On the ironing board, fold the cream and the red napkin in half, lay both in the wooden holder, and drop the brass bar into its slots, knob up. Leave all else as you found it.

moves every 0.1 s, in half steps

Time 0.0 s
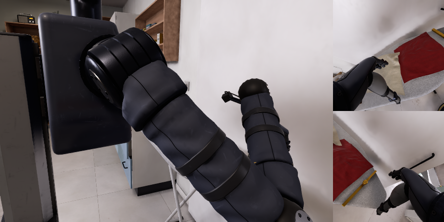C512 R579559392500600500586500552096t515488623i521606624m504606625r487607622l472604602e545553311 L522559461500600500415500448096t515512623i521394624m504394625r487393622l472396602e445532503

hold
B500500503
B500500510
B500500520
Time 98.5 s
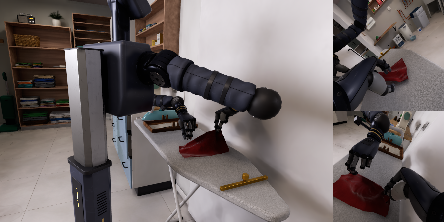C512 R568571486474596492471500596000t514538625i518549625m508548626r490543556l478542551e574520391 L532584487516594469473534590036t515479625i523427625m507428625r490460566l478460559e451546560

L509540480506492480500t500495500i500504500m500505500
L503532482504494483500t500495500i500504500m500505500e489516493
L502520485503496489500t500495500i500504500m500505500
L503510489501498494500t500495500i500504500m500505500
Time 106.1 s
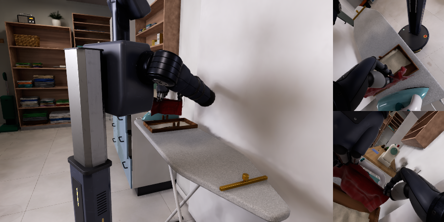C512 R527552598484592536463461584000t514537626i518548625m507547625r490543556l478542551e550531484 L490552582484592536463461584000t514459625i523448626m504449627r490457556l478458551e415505583

R504548495 L502548496
R511548476502500499500 L509550477
R516546462 L517546459e511516498
R521542451499500498500 L522544448499500498500e518514498
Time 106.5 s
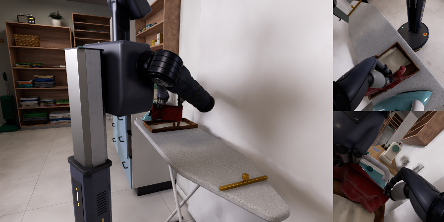C512 R528564595483591538463459583000t514537626i518548625m507547625r490543556l478542551e550538479 L491564580483591538464458583000t514459625i523448626m504449627r490457556l478458551e416509582

R523542446496500498500 L523544443495500496500
R524544445493500497500 L523546443492500495500
R522546448491500496500 L523548446491500496500
R520548452490500495500 L520550449491500496500
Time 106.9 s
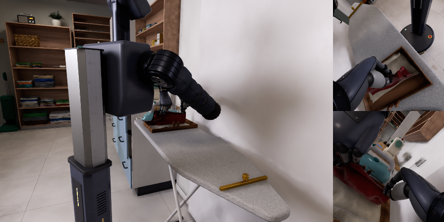C512 R533574584485593534463463585000t514537626i518548625m507547625r490543556l478542551e555544469 L497573568485593534463463585000t514459625i523448626m504449627r490457556l478458551e420514581

R518548461491500496500 L517550456491500496500
R515546467492500498500 L513546464492500495500
R510540475493498497500e507504484 L511542472493500497500
R507536481493498497500 L508538479496500498500
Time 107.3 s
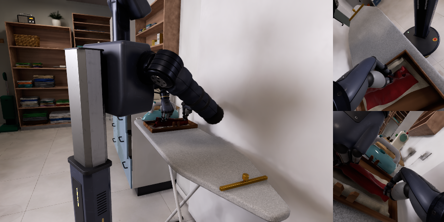C512 R536584577487595529462469587000t514537626i518549625m507547625r490543556l478542551e557546464 L500583561487595528462469587000t514459625i523448626m504449627r490457556l478458551e423520580

R507526489 L505528485496500498500
R505516492 L503518489
R502506496
L501504494
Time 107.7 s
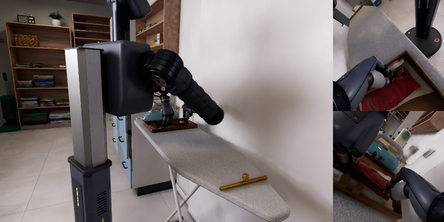C512 R537588575488596527461470587000t514537626i518549625m507547625r490543556l478542551e557547463 L500587559488596527462471588000t514459625i523448626m504449627r490457556l478458551e423523579

hold
hold
R499488503 L498490501
R496476509502500499500 L495478508503500501500
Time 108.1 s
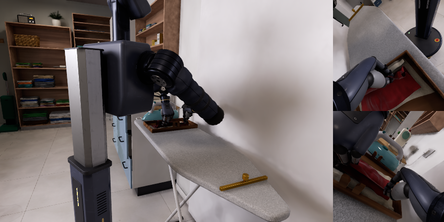C512 R537587575488596527461470587000t514537626i518549625m507547625r490543556l478542551e557547463 L500587559488596527462471588000t514459625i523448626m504449627r490457556l478458551e423522579

R493462519503500501500 L493462519
R489448528507500503500 L488450526506498501500
R486440537508500502500 L485440536508498505500
R482438542509500504500 L482438539508500505500
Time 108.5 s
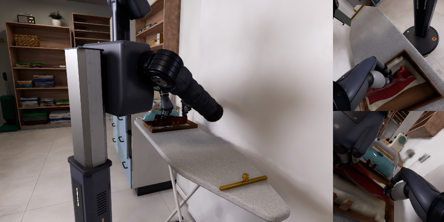C512 R535578580487594530462467586000t514537626i518548625m507547625r490543556l478542551e556544467 L498578564487594530462467586000t514459625i523448626m504449627r490457556l478458551e421517581

R482438547509500504500 L479438546509500504500e485456510
R480440551509500504500 L479440549510500505500e484460508
R478448552509500504500 L478448552510500505500e484470505
R480460551509500504500 L479462549508500505500e483476503
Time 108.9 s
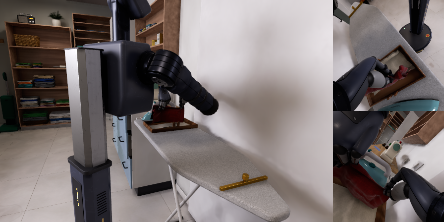C512 R529564592483591537463459584000t514537626i518548625m507547625r490543556l478542551e553539476 L493564576483591537463459583000t514459625i523448626m504449627r490457556l478458551e417509582

R485478540 L484476538506500501500
R490490525503500501500 L488490526504500502500
R496496512 L494496513
hold
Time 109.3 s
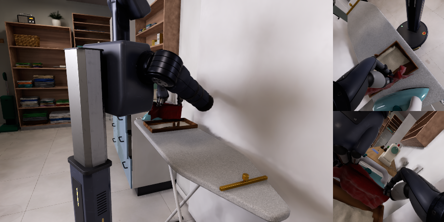C512 R526560598482590539463457582000t515537626i518548625m507547625r490543556l478542551e549536482 L490561583482590540464456582000t514459625i523448626m504449627r490457556l478458551e415507582

hold
hold
hold
hold
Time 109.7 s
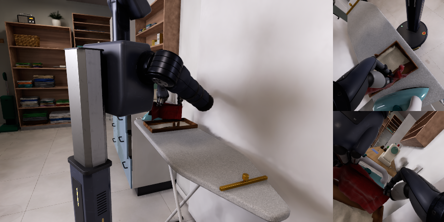C512 R527560598482590540464457582000t515537626i518548625m507547625r490543556l478542551e549536482 L490560583482590540464456582000t514459625i523448626m504449627r490457556l478458551e415507582

hold
hold
hold
hold
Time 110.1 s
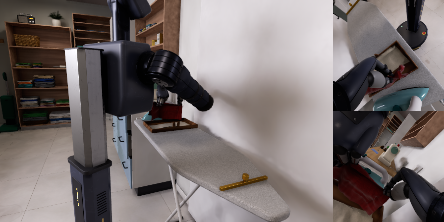C512 R527560598482590540464457582000t515537626i518548625m507547625r490543556l478542551e549536482 L490560583482590540464456582000t514459625i523448626m504449627r490457556l478458551e415507582

hold
hold
hold
hold
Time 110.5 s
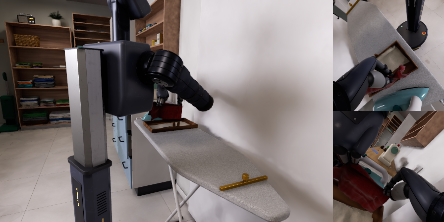C512 R527560599482590540464457582000t515537626i518548625m507547625r490543556l478542551e549536482 L490560583482590540464456582000t514459625i523448626m504449627r490457556l478458551e415507582

hold
hold
hold
hold
R500502500
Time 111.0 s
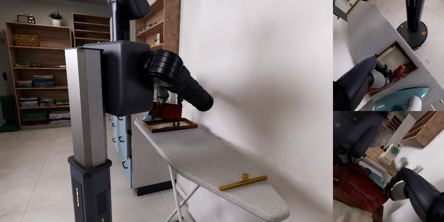C512 R527560599482590540464457582000t515537626i518548625m507547625r490543556l478542551e549536482 L490560583482590540464456582000t514459625i523448626m504449627r490457556l478458551e415507582

R497506507 L498506501
R496510512 L497514507
R493518516e491490513 L497524507
R494526513e496488509 L498530504
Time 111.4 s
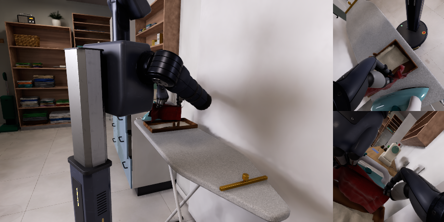C512 R525563601482590539463457582000t514537626i518548625m507547625r490543556l478542551e547535484 L490564584482590540464456582000t514459625i523448626m504449627r490457556l478458551e415508582

R504528495 L504532491499500498500
R512526474 L509528477
R517528459499500498500 L514526465499500498500
R520530452496500498500 L515528460496500498500
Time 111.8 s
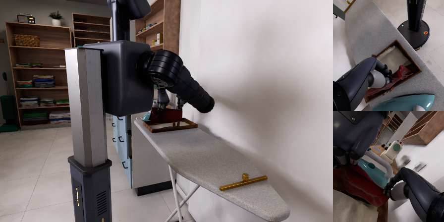C512 R528570596483591539463457583000t514537626i518548625m507547625r490543556l478542551e550538480 L492570579483591539463458583000t514459625i523448626m504449627r490457556l478458551e416511582

R520538452493500497500 L515536460493500497500
R520548457493500497500 L515544460493500497500
R517552459492500498500 L517548459493500497500
R517550459493500497500 L515550460493500497500
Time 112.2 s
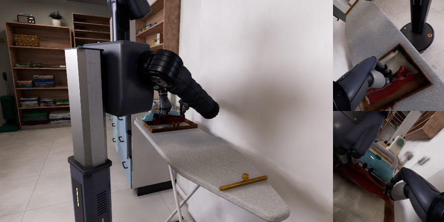C512 R532580586485593534463463585000t514537626i518548625m507547625r490543556l478542551e554543472 L496580570485593534463462585000t514459625i523448626m504449627r490457556l478458551e419516581

R515546464493500497500 L513546464493500497500
R512540471 L511540469
R508532479497500499500 L508530479496500498500
R506520487497500499500 L504520488
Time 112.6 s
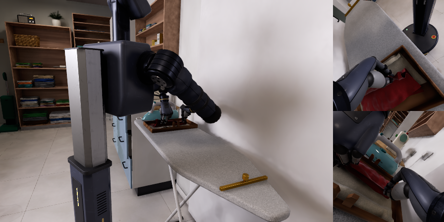C512 R534588581486594532462465586000t514537626i518548625m507547625r490543556l478542551e555546467 L498587565486594531462466586000t514459625i523448626m504449627r490457556l478458551e422521579

R503510493 L501512494
hold
R502500499
hold
Ri502488495m497491494 Lt504476490
R500498500499500498500t502519493i503493497m498496496r500499502l500499501 L499498498t503484493i499506497m501508494r500501502l501501501
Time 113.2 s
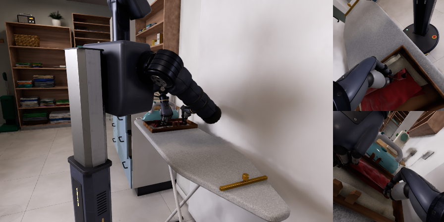C512 R535588580486594531462466586000t515537626i519548625m508547625r490543556l478542551e555547466 L498589564486594531462466586000t514459625i523448626m504449627r490457556l478458551e422522579

R502496499t501504497i504503500m499507499r500499504l501498506 L499496498499500498500t502500498i501495500m502495498r500501503l501501503
R501496497497500499500t499493498i502514501m499515500r500496507l501498505 L501496497496500498500t501511499i501486501m502486500r500502508l501502507
R501498494494500499500t499490499i501516500m499517500r500498508 L501496494494500499500t500513500i501486500m501486499r500501505
R503496489491500496500i501515500l500500502 L505496490491500496500t500513501i500490500
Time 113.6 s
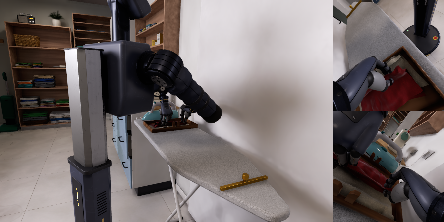C512 R535588579487595529462468587012t515533624i523559625m507560625r490540562l479539556e555546467 L498588563487595529462468587014t515466624i524437626m507438626r490459563l479460557e422522579

R507494484487500494500t499495501i501507500m499505501l500500502e519478500 L508494483487500494500t500506500i500498499m500497499r500500502l500501502
R511490476484500493500t500499500i500501500 L511490476484500493500t500501500e500500500
R513484468481500493500i500499500m500499500r500500501l500500502 L511486469482500495500i500501500r500500502
R513472464484500493500t500501500 L514474463484500493500r500500502l500500501
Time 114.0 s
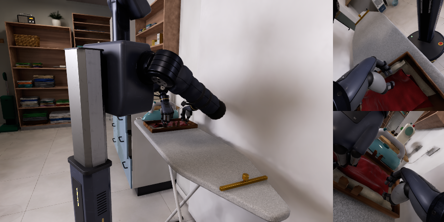C512 R538586574492598518461480590022t515528624i524565625m506565626r490540566l478539558e560541466 L501586558492598518460480590022t515471624i524435625m507435625r490459564l478461559e421523579

R515460460485500495500 L512460459486500492500
R517450459487500494500l501500501 L500446462487500494500
R515446460490500495500 L480440468488500496500l501500500
R513452461491498496500 L450442473491500496500
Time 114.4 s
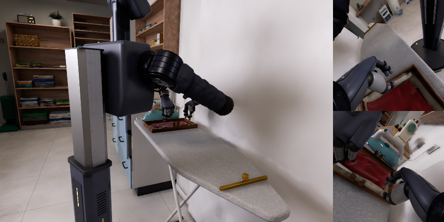C512 R542576565497600509460491591021t515529624i524565625m506565625r490540566l479539559e567535461 L501575550496600508460491591021t515471624i524435625m507435625r490459566l478461560e419521580

R515460464492498498500 L423446480493500497500
R514468465492500498500 L408450482493500497500
R513470464493500497500 L402452484493500500500e403466492
R514472465494500499500 L405456484493500500500e406462486
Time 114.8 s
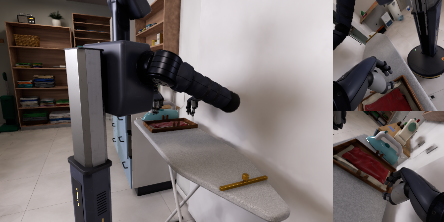C512 R545568557499600503460497591021t515529624i524565625m506565625r490540566l479539559e571531457 L482564545499600504460496591021t515471624i524435625m507435625r490459566l479461560e399515579

R513474468494500499500 L413458486494500499500
R510480475 L434468489494500499500
R507486484497500499500 L456480494
R503494493497500499500 L480490498
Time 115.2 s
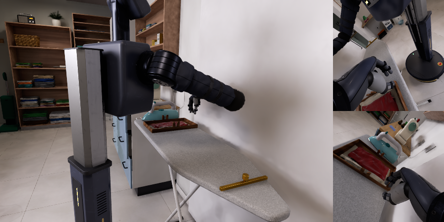C512 R547564551500600501460499592021t515529624i524565625m506565625r490540566l479539559e574528453 L468557542500600500459500591021t515471624i524435625m507435625r490459566l479461560e383509574

hold
R503502501
hold
hold
